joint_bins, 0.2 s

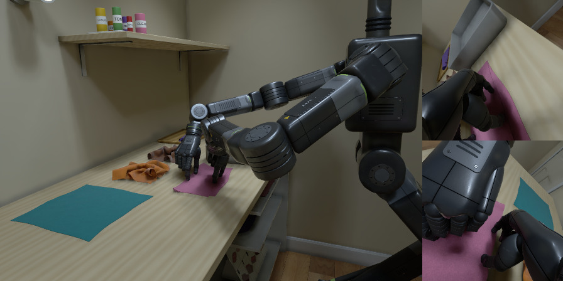R joints 73 -7 -78 30 102 -60 -65, 559 106 815, 0 0 -100, -1 100 0, 32, tips 14 15 124, 15 79 125, 6 44 74, -10 40 66, -21 39 60. L joints 53 41 -66 98 77 -55 -45, 462 99 815, 21 1 -98, -5 100 0, 31, tips 14 -14 124, 15 -77 125, 6 -44 74, -10 -40 66, -21 -39 59. Torso joints 295. Base. Camera 100 1043 1191, 37 -90 -24, -93 -37 -2

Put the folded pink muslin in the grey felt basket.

128 128 128 128 128 128 128 40 128 132 128 128 124 128 128 128 128 128 128 128 128 128 128 128 128 128 128 128 128 128 66 129 125 128 128 133 128 128 128 128 128 128 128 128 128 128 128 128 128 128
